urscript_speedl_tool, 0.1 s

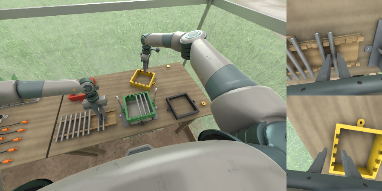R 26 583 692, 0 100 0, -33 0 -94, 46. L -275 631 245, 9 94 -33, 97 0 25, 19. Base. Camera 656, 0 82 57, 100 0 0

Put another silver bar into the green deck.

speedl(in_tool([0.000, 0.000, 0.000, 0.00, 0.00, 0.00]), a=5) # right
rq_move(163) # right
speedl(in_tool([0.001, -0.005, 0.000, 0.00, 0.00, 0.00]), a=5) # left
rq_move(255) # left
set_base([0.000, 0.000, 0.00])
